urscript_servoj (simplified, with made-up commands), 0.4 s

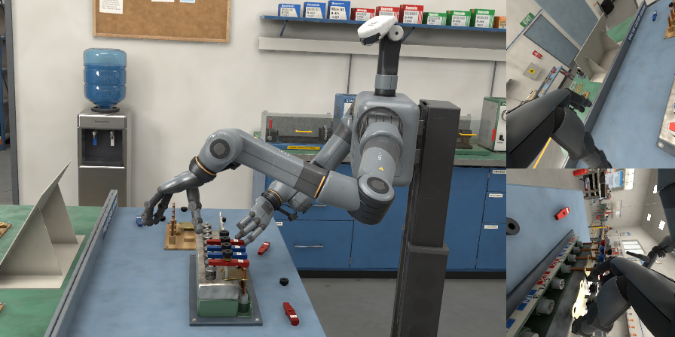R joints 31 15 -75 103 -7 -42 -9, 436 218 128, 71 19 -67, -14 98 13, 49, tips 18 0 124, 27 88 125, 6 44 74, -13 40 67. L joints 2 66 16 101 67 -72 -14, 542 540 268, 5 16 -99, -96 26 -1, 96, tips 17 13 122, 29 -106 123, 6 -107 125, -18 -107 121. Torso joints 768. Base. Camera 222 1826 719, 11 -97 -23, -99 -13 5
right: servoj([0.5401, 0.2557, -1.3116, 1.8035, -0.1223, -0.7369, -0.1574])
right: rq_move(124)
right: set_thumb([0.018, 0.000, 0.124])
right: set_index([0.027, 0.088, 0.125])
right: set_middle([0.006, 0.044, 0.074])
right: set_ring([-0.013, 0.040, 0.067])
left: servoj([0.0352, 1.1536, 0.2706, 1.7639, 1.1709, -1.2558, -0.2412])
left: rq_move(0)
left: set_thumb([0.017, 0.013, 0.122])
left: set_index([0.029, -0.106, 0.123])
left: set_middle([0.006, -0.107, 0.125])
left: set_ring([-0.018, -0.107, 0.121])
set_torso([0.768])
set_base([0.000, 0.000, 0.0000])

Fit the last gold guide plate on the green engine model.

right: servoj([0.6366, 0.2625, -1.2641, 1.9924, 0.0017, -0.9447, -0.1876])
right: rq_move(135)
right: set_thumb([0.017, 0.004, 0.124])
right: set_index([0.028, 0.088, 0.125])
set_base([0.000, 0.000, -0.0002])
